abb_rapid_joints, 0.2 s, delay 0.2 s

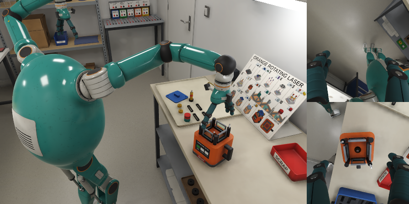R joints 102 40 99 91 80 95 88, 244 -652 203, 0 -1 -100, 95 -32 0, 126, tips 0 -79 143, 12 79 144, -12 79 144. L joints 129 94 -79 114 -51 111 -36, 300 300 391, 0 0 -100, 0 -100 0, 126, tips 0 75 145, 12 -74 147, -12 -74 147. Torso joints 483. Base. Camera -486 -869 772, 67 49 -55, 57 -82 -3
T_ROB_R: MoveAbsJ [101.9,39.8,99.2,91.1,80.3,94.7,88.4], vmax, fine, tool0;
T_ROB_R: g_MoveTo 126.1;
T_ROB_R: Set_thumb [0.0,-79.4,142.8];
T_ROB_R: Set_index [11.5,78.7,143.6];
T_ROB_R: Set_middle [-11.5,78.7,144.3];
T_ROB_L: MoveAbsJ [129.0,94.0,-78.9,113.6,-51.0,110.7,-36.1], vmax, fine, tool0;
T_ROB_L: g_MoveTo 126.1;
T_ROB_L: Set_thumb [0.0,75.1,145.4];
T_ROB_L: Set_index [11.5,-74.1,146.5];
T_ROB_L: Set_middle [-11.5,-74.1,146.5];
Set_torso [483.5];
Set_base [0.0,0.0,0.0];

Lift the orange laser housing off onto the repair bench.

T_ROB_R: MoveAbsJ [100.3,39.2,101.4,92.0,81.9,93.1,88.0], vmax, fine, tool0;
T_ROB_R: Set_thumb [0.0,-80.4,142.5];
T_ROB_R: Set_index [11.5,78.8,143.9];
T_ROB_R: Set_middle [-11.5,79.1,144.1];
Set_base [-0.2,0.0,0.0];
